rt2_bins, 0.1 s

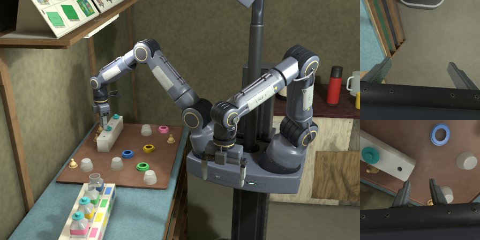R 14 -702 161, 0 0 -100, 65 76 0, 36. L 445 15 279, 0 0 -100, 0 100 0, 110. Base. Camera 1516 304 988, -84 -34 -41, -37 93 -1

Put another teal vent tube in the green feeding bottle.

0 111 120 127 128 128 128 172 128 128 128 128 128 128 0 128 128 128
